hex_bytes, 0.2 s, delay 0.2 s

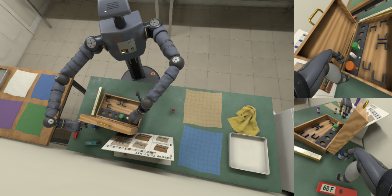R -600 1074 217, 6 98 20, 96 0 -28, 52, tips 15 13 124, 24 80 125, 6 80 125, -10 40 66, -21 39 60. L -183 1053 252, 0 100 -1, 88 0 48, 45, tips 15 -17 124, 24 -76 125, 6 -77 125, -10 -40 66, -21 -39 60. Base. Camera 1960, -9 93 35, 100 10 0

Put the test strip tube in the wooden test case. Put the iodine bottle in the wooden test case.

80387B80680080080074B8008008008008008008008008008008008008008008007979A57B88047F8700892800800800800800800800800800800800800800800800800800800
